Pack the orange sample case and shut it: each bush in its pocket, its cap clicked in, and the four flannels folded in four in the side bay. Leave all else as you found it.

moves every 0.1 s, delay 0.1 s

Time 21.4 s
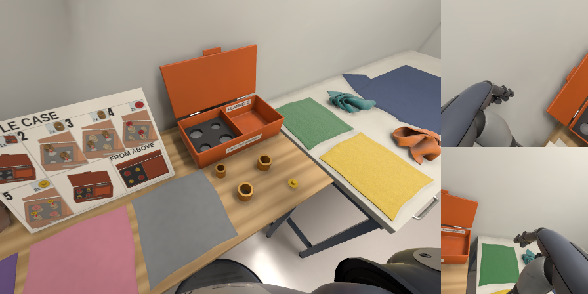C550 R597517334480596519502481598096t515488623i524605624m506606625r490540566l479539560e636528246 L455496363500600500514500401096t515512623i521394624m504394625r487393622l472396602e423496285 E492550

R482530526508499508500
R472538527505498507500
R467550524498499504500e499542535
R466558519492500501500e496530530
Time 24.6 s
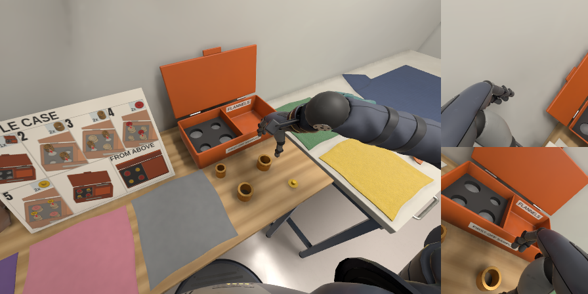C550 R541602340501600500460500592076t515501624i524591625m506593625r490540566l479539560e626562288 L455496363500600500514500401096t515512623i521394624m504394625r487393622l472396602e422496285 E492550

R505521502500484501500t500505500i500498500m500498500r500500499l500500499
R504518501500486500500t500497500i500503500r500500501l501500500
R503514501500489500500l500500501
R502509501500494500500l500500501
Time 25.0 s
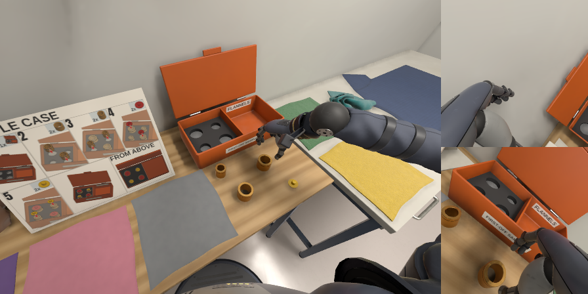C550 R542611341500600500441500581068t515507624i524589626m506590625r490540566l479539559e628563283 L455496363500600500514500401096t515512623i521394624m504394625r487393622l472396602e422496285 E492550

hold
hold
hold
R499502499500495500500
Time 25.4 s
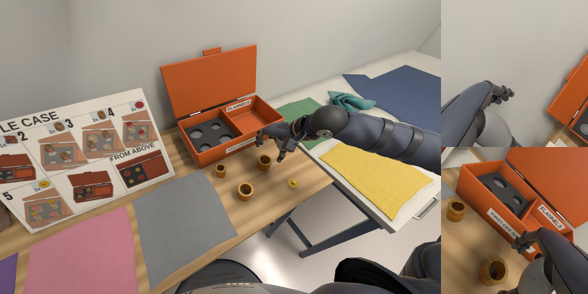C550 R543612341500600500438500579072t515504624i524591625m506590625r490540566l478539560e629563283 L455496363500600500514500401096t515512623i521394624m504394625r487393622l472396602e423496285 E492550

R498505499500490500500
R498507498500487500500
R498507498500485501500
R498508498500484501500
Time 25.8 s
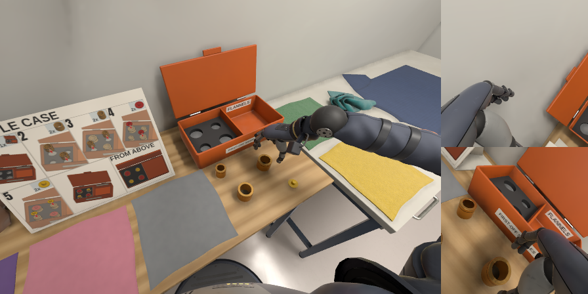C550 R542615340500600500425500567072t515504624i524591625m506590625r490540566l478539560e629564283 L455496363500600500514500401096t515512623i521394624m504394625r487393622l472396602e422496285 E492550

R498510498500484500500
R498514499500485500500
R499517500500486500500
R500517500500488500500
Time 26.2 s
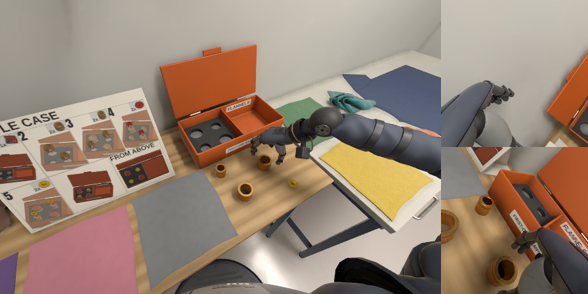C550 R541621340500600500412500548072t515504624i524591625m506590625r490540566l478539560e628565284 L455496363500600500514500401096t515512623i521394624m504394625r487393622l472396602e423496285 E492550

R500515499501491500500
R500508500501495500500
hold
R500500500
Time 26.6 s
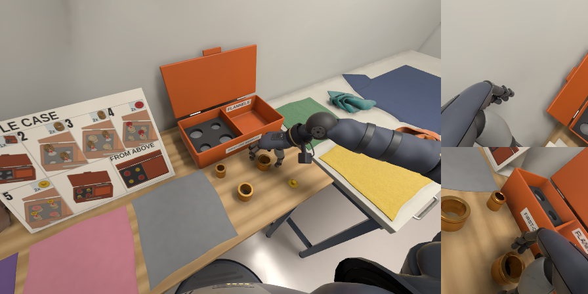C550 R541625340500600501408500540072t515504624i524591625m506590625r490540566l478539560e627567284 L455496363500600500514500401096t515512623i521394624m504394625r487393622l472396602e422496285 E492550

hold
Rt500504500i500496500m500496500
Rt500505500i500495500m500495500
Rt500505500m500495500
Rt500505500i500495500m500495500
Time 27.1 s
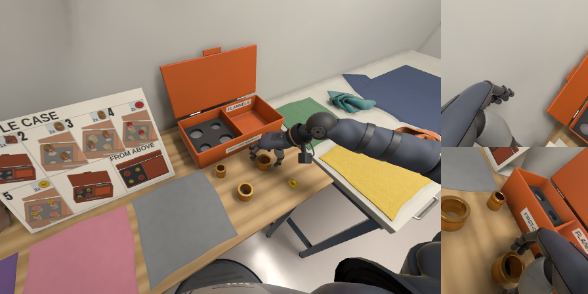C550 R541625340500600501409500540063t515508624i524586625m506586625r490540566l478539560e627567284 L455496363500600500514500401096t515512623i521394624m504394625r487393622l472396602e422496285 E492550

Rt500504500i500495500m500495500
Rt500504500i500495500m500495500
Rt500504500i500495500m500495500
Rt500504500i500495500m500495500
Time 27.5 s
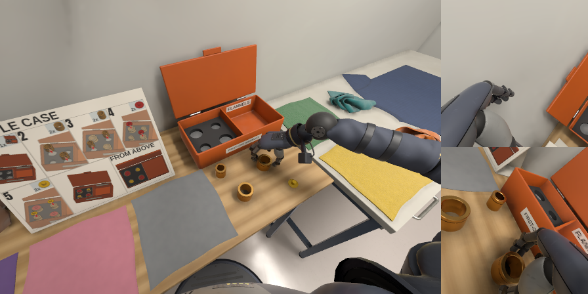C550 R541625340500600501409500540053t515512624i524580625m506580625r490540566l478539560e627567284 L455496363500600500514500401096t515512623i521394624m504394625r487393622l472396602e422496285 E492550

Rt500504500i500495500m500495500
Rt500504500i500495500m500495500
Rt500504500i500495500m500495500
Rt500499500i500499500m500499500
Rt501516498i499492499m500493498r500501498l501500499
Rt502532492i498485497m500486495r500500497l501500497
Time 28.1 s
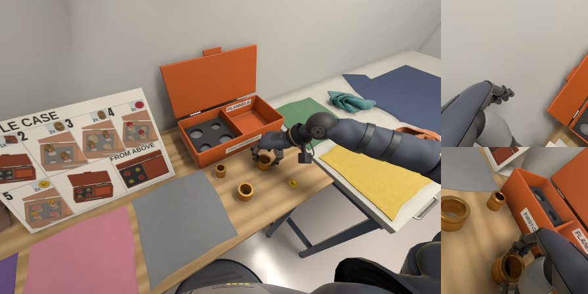C550 R541625340500600501409500540044t515516625i524575626m506574626r490540566l479539560e627567284 L455496363500600500514500401096t515512623i521394624m504394625r487393622l472396602e423496285 E492550

Rt504544484i498478494m500480492
Rr500500497l501500497
Rt505543484i498475493m499477492r500500497l501500497
Rr500500497
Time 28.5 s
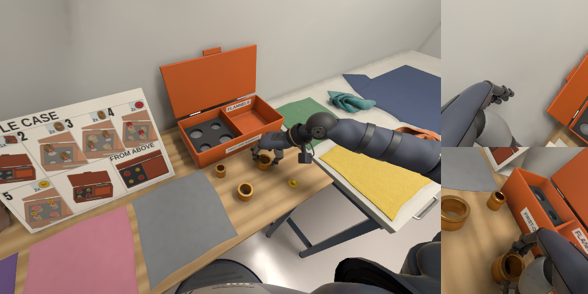C550 R541625340500600501409500540040t515519624i524575626m506574625r490540562l479539556e627567284 L455496363500600500514500401096t515512623i521394624m504394625r487393622l472396602e422496285 E492550

Rr500500497l500500498
R500499499t505543483r500500497l500500498
R500493499
R500485500m500479492r500501498l500501498
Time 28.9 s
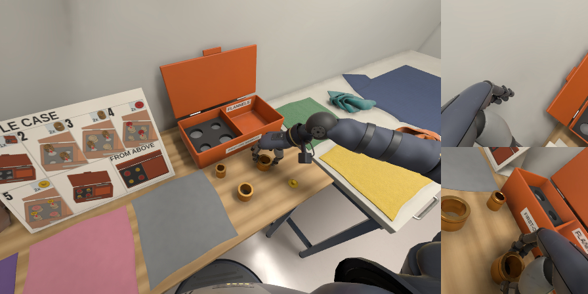C550 R541624339500600500409500540040t515519625i525574626m505573625r490540559l479539553e627567284 L455496363500600500514500401096t515512623i521394624m504394625r487393622l472396602e422496285 E492550

R499475501
R499468500499500500500e501489502
R500463500r500501499l500501499e502486502
R499461501
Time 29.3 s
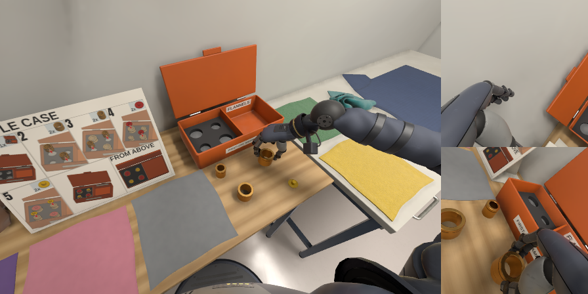C550 R541612340500600500409500541040t515519625i525574626m505573625r490541558l479540552e628562284 L455496363500600500514500401096t515512623i521394624m504394625r487393622l472396602e423496285 E492550

R494462502
R488464505r499501499l500501499
R478470510
R469478515
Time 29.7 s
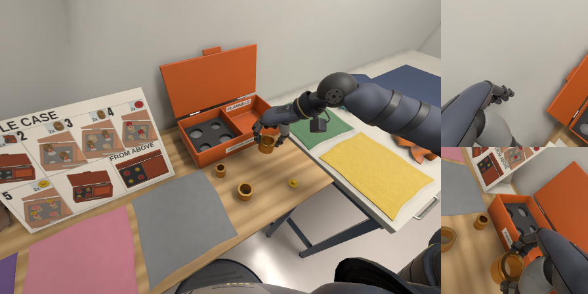C550 R536597342500600500409500540040t515519625i525574626m505573625r490542556l478542551e624560291 L455495363500600500514500401096t515512623i521394624m504394625r487393622l472396602e423495285 E492550

R463488518r500501499
R461495519
R460499519
R460499519e467500529
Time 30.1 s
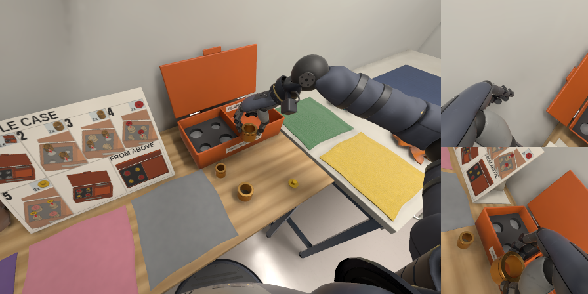C550 R520594350500600499409501540040t515519625i525574626m505573625r490543556l478542550e611561305 L455495363500600500514500401096t515512623i521394624m504394625r487393622l472396602e423495285 E492550

R460499518e467499526
R460499518e465500524
R460498519e464500522
R460498519e463498520
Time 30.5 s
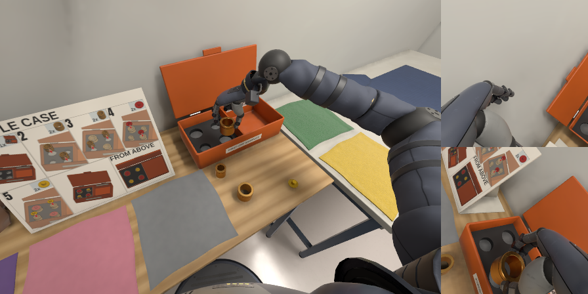C550 R503595358500600499409501540040t515519625i525574626m505573625r490543556l478542550e596561316 L455496363500600500514500401096t515512623i521394624m504394625r487393622l472396602e423496285 E492550

R460499519
R461498519
R462499518
R464501516
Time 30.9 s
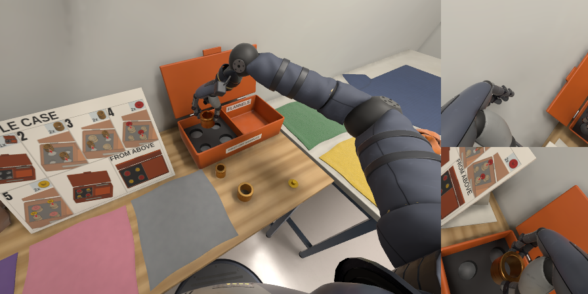C550 R487595367500600499409501540040t515519625i525574626m505573625r490543556l478542550e579561323 L455496363500600500514500401096t515512623i521394624m504394625r487393622l472396602e423496285 E492550

R472508512
R482515509
R492522505
R498524501
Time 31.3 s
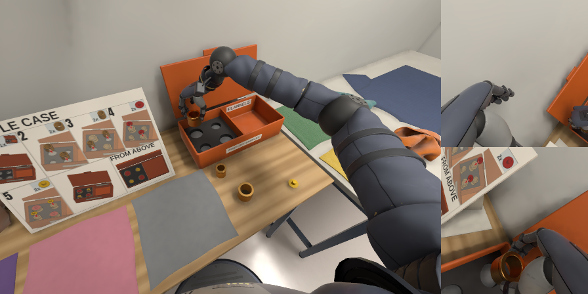C550 R478601371500600499409501540040t515519625i525574626m505573625r490543556l478542550e569563324 L455496363500600500514500401096t515512623i521394624m504394625r487393622l472396602e423496285 E492550

R500521499
R500515499e503506498
R500507499e501501500
Re501500500
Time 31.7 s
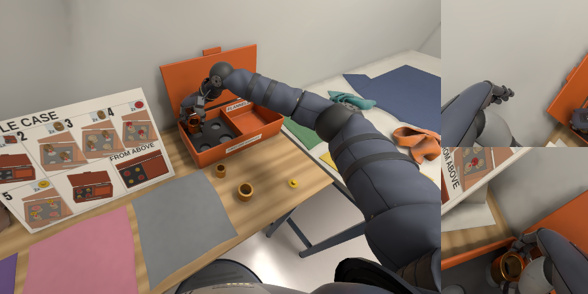C550 R478608371500600500409500540040t515519625i525574626m505573625r490543556l478542550e569566324 L455496363500600500514500401096t515512623i521394624m504394625r487393622l472396602e423496285 E492550

Rt506543483i496475493
hold
R500499500
hold
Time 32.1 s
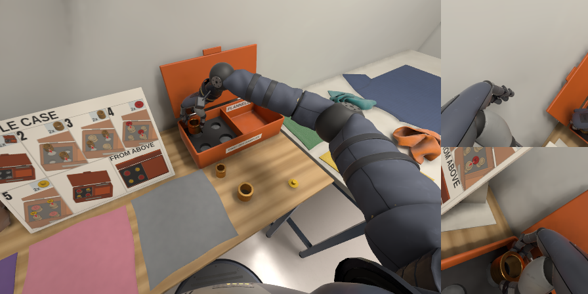C550 R478608371500600500409500540040t517519625i524575626m505572625r490543556l478542550e569566324 L455495363500600500514500401096t515512623i521394624m504394625r487393622l472396602e423495285 E492550

R500500500
R501503500
R501505500
R501506499
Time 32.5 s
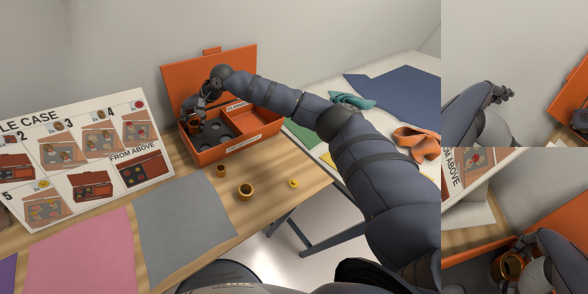C550 R478610371500600500409500540040t517519625i524575626m505572625r490543556l478542550e570567324 L455495363500600500514500401096t515512623i521394624m504394625r487393622l472396602e423495285 E492550

R500504499
R500503500
R500502501t502543483
R500504501
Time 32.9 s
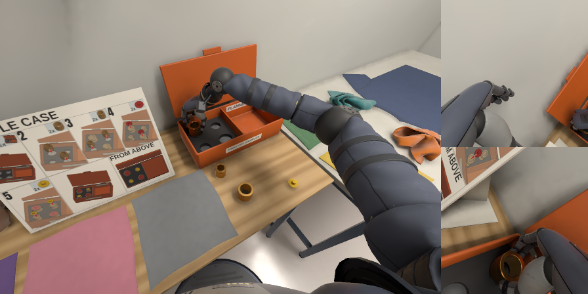C550 R478612371500600500408500540040t517518625i524575626m505572625r490543556l478542550e570568324 L455495363500600500514500401096t515512623i521394624m504394625r487393622l472396602e423495286 E492550

R500504501
R500504501
R500504501
hold
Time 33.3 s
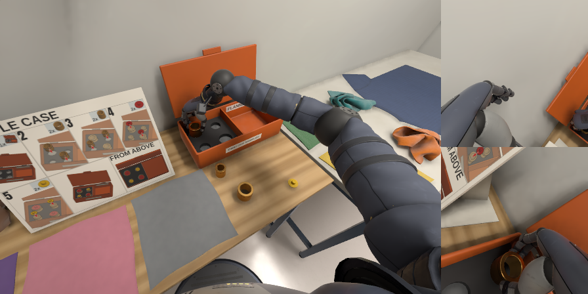C550 R478613371499600500408499540040t516518625i524574626m505572625r490543556l478542550e570569324 L455495363500600500514500401096t515512623i521394624m504394625r487393622l472396602e423496286 E492550

hold
R500501502
R500500502
R499499502
R499498502
hold
